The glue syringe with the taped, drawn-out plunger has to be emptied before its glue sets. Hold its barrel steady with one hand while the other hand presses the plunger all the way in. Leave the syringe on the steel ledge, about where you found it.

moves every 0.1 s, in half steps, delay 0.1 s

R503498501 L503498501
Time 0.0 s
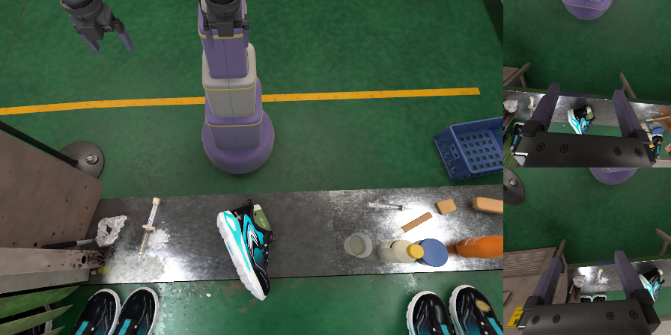C571 R415623363500600500600500504068e396569415 L482623364500600500600500504068e509581414

R504498499500498500500 L504500501500502500500
R509496495498496501500 L510502499498504501500
R515492487498490501500 L520502491496510499500
R519488475496484501500 L530504484493516498500
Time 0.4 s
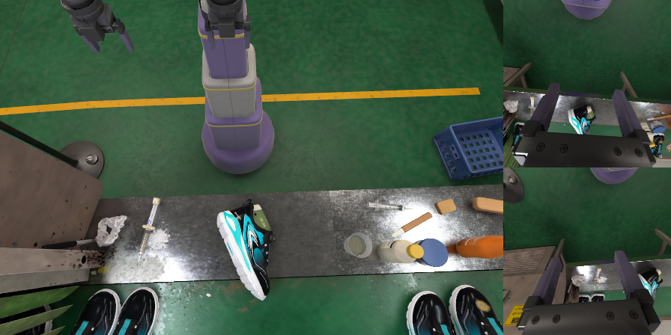C571 R416623361500600499600500508068e396569413 L484623363501600499600499500068e510582413

R522484463494476502500 L542504473490524495500
R525482454494466502500 L549500465487532494500
R523480444492458503500 L556496454484540491500
R521478436489450506500 L561492444481548487500
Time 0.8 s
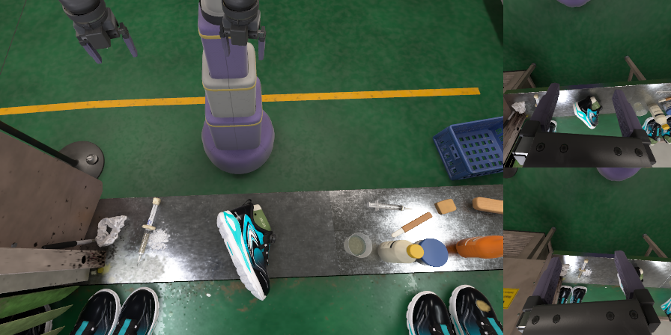C571 R421619350499600495595503532068e398570404 L494623355504599489597493476068e520581409

R517476431488442508500 L565488436480556484500
R516474427488438508500 L568484431480560479500
R513474426489436510500 L569480429479560475500
R510474427487434513500 L568478427480560473500
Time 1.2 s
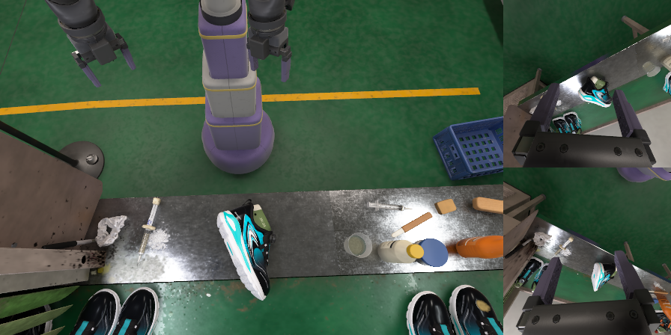C571 R424615336497599487574511567068e400568394 L507621341509596474579477443068e529578404

R506476429488434515500 L566478425481560468500
R503476427489436516500 L563476424480560466500
R503476427487436517500 L562474427482558464500
R502478430487436519500 L562472427482556460500
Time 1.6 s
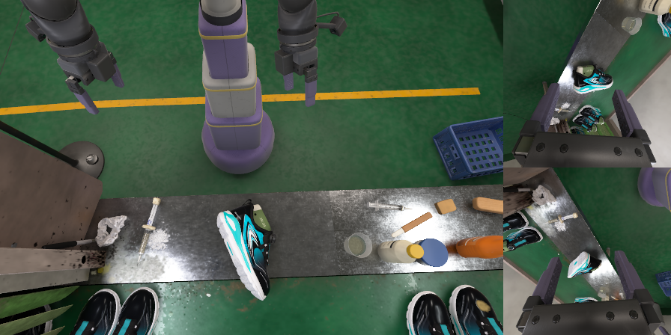C571 R425610319495597477530524592068e403563382 L522616324515588455537453420068e540572396

R498480431489436523500 L559474425485554456500
R498480431489436523500 L558474426485552454500
R497482434491440522500 L554474429487548454500
R497482440491444524500 L549474433487544454500
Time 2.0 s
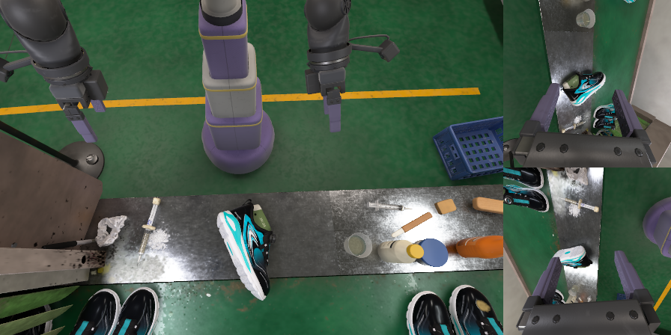C571 R425606301493594466473532591068e409556370 L537610305522575437478441422068e546563387

R497484446491450522500 L544476441488538458500
R497488454492458520500 L537480452492530463500
R497490465493466517500 L529484461494524468500
R496492474494472515500 L522486470494518475500
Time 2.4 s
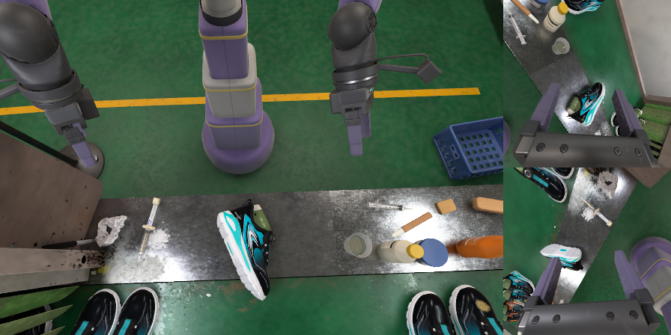C571 R425603290492591459443530577068e414551365 L545607293525565428447447434068e545559382

R497494484497480509500 L513490481496512480500
R498494494497488505500 L506494492498508488500
R501496502 L501496497498504494500
hold
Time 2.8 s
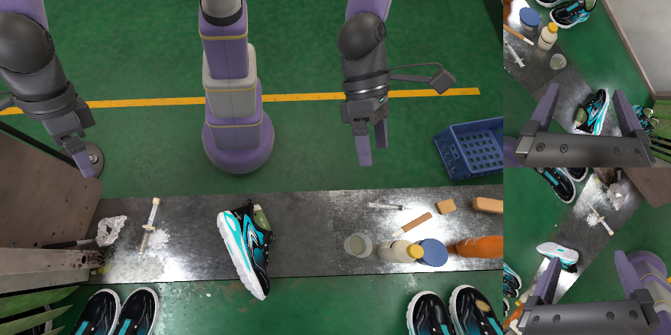C571 R424603285492589456431527567068e419548362 L548605288526560424435453441068e543557378

hold
hold
R498498507
L498496507
L497496509
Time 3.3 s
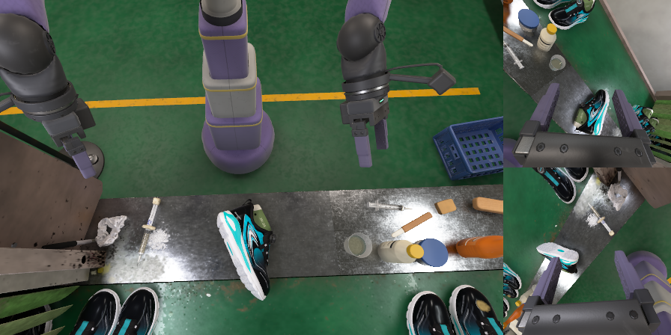C571 R424603285492589456431527568068e419548361 L548605288526559424435453441068e543557378

L497496509
hold
hold
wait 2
R501494508 L497496505
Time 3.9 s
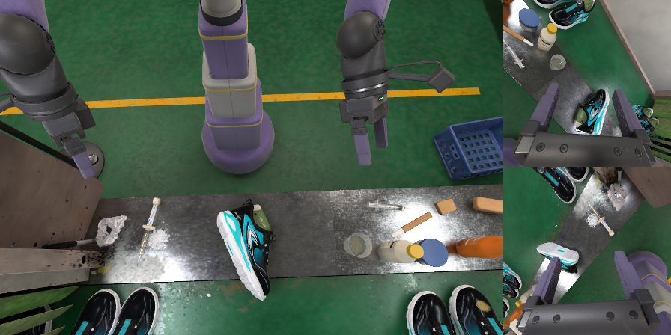C571 R424603285492589456431527568068e419548361 L548605289526559424435453441068e544557378

Re503504497 Le498504494
R499496509
Re501508496 Le503510495
Re499512496 Le505512496
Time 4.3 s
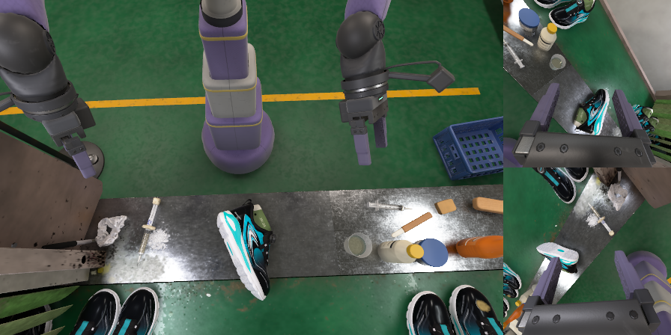C571 R424603285492589456431527568068e418550362 L548605289526559424435453441068e545559379

Re499516496 Le505514496
Re499514496 L499494504e505514496
R500496506e498516494 Le505518496
Re498518494 Le507520496
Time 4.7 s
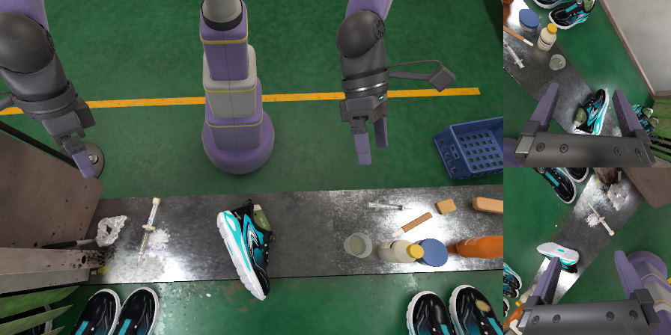C571 R424603285492589456431527567068e416553362 L548605289526559424435453441068e547561379

Re498520494 Le506520494
Re500522494 Le506522494
Re499522492 Le506524494
Re499522492 Le506526494
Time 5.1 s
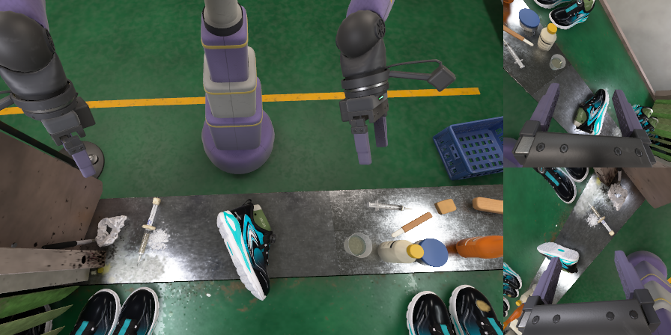C571 R424603285492589456431527567068e413559362 L548605289526559424435453441068e550566380

Re501524491 Le506526492
Re501524491 Le506526492
Re503524491 Le504526492
Re503522491 Le503526491
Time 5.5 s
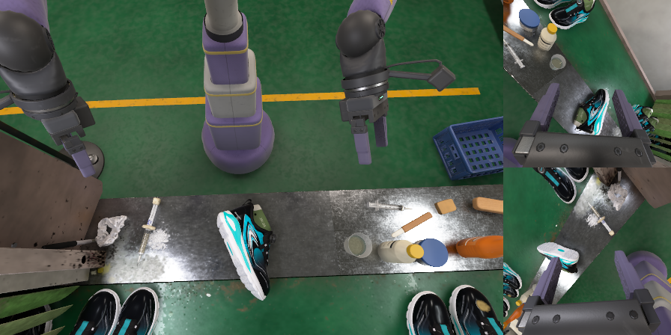C571 R424602286492589456431527567068e411565361 L548605289526559424435453441068e553572380

Re505522490 Le503526491
Re505522490 Le501528491
Re505520490 Le501528489
Re507522489 Le501528489
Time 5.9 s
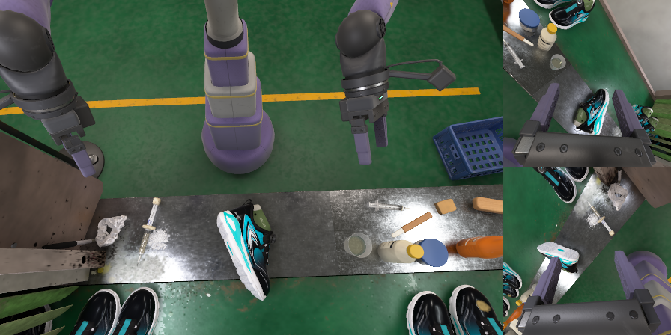C571 R424602286492589456431527567068e410571359 L548605289526559424435453441068e556579379

Re509522489 Le501528489
Re509520489 Le498528488
Re509520489 Le498526488
Re509520489 Le498526488
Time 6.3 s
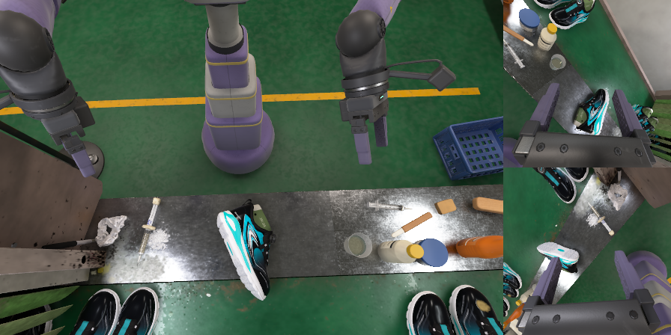C571 R424602286492589456431527567068e410577358 L548605289526559424435453441068e557585377

Re509520489 Le497528486
Re511518490 Le496526487
Re511514490 Le496522487
Re510512492 Le494520489
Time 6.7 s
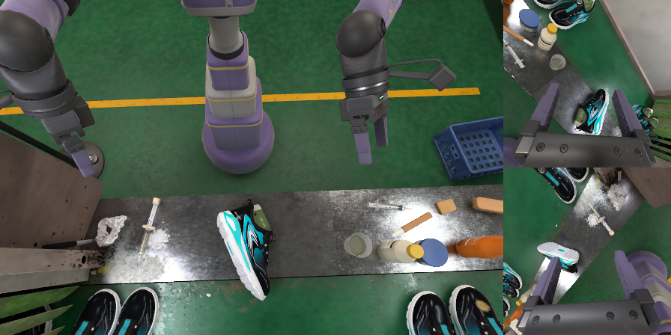C571 R424602286492589456431527567068e410581356 L548604289526559424435453441068e557591376

Re510510492 Le494518489
Re510508492 L499500503e494516489
R499502504 Le495514491
L499500503
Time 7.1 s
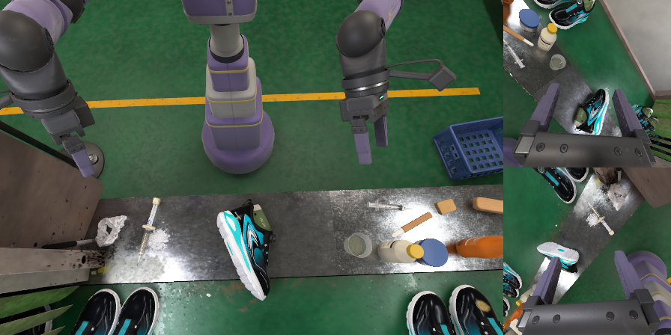C571 R424602286492589456431527567068e411583355 L548605289526559424435453441068e557593375

Re509504495 Le493510492
hold
hold
hold
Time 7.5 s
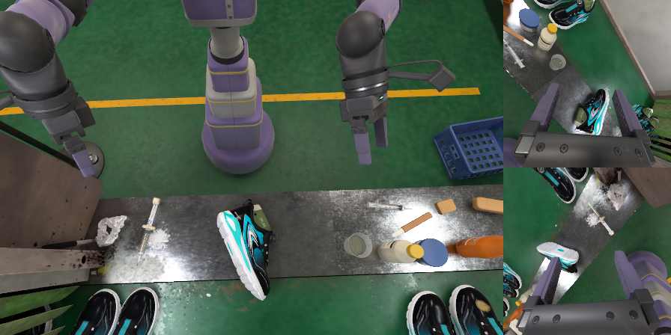C571 R424602286492589456431527567068e411584355 L548605289526559424435453441068e557595374

hold
hold
R497506505e509506495 L497504505e494508494
R497512505e509514495 L499512504e496518493
R499520504e509522495 L499520503e496524493
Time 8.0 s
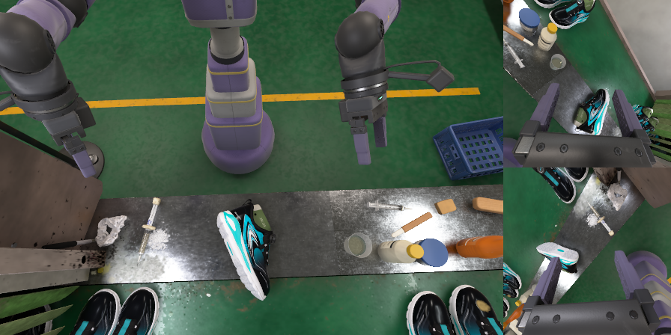C571 R424604286492589456431527567068e411586355 L548606289526559424435453441068e557597374

R499528504e509528495 L499526503e496530493
R499536504e506536494 L499534503e496536493
R499542504e504542494 L499542503e496544493
R499548504e504546494 L499548503e496548495
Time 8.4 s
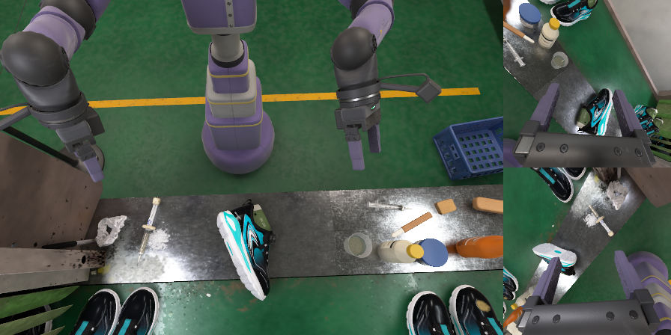C571 R424612285492589456431527567068e411595354 L548614289526559424435453441068e558605374

R499546504e504544494 L499546503e496544495
R499540504e504540494 L499538504e498540494
R499538504e504538494 L499536504e497540492
R499538504e504538494 L499536503e497540492
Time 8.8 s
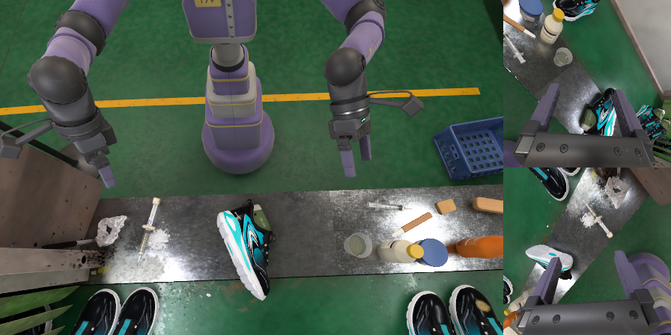C571 R424622285492589456431527568068e410605354 L548624289526559424435453441068e558614374

R499536504e506538494 L499536503e497540491
R499538504e506538494 L499536503e497542492
R499538504e504538494 L499536504e497540492
R497536505e504538492 L499536504e497538492
